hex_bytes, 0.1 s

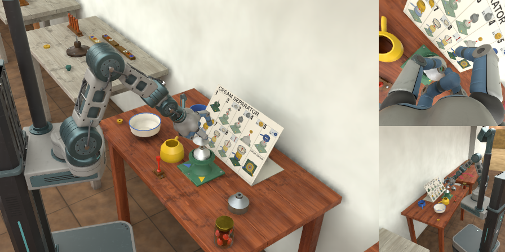R 43 1027 1403, 49 78 39, 62 0 -79, 16, tips 0 -14 156, 52 0 157, 0 21 161, 23 0 98. Base. Camera 1216, 0 58 82, 100 0 0

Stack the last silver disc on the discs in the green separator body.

7F77FC81B7C68447F5FCD800800800800800800800800800800800800800800800
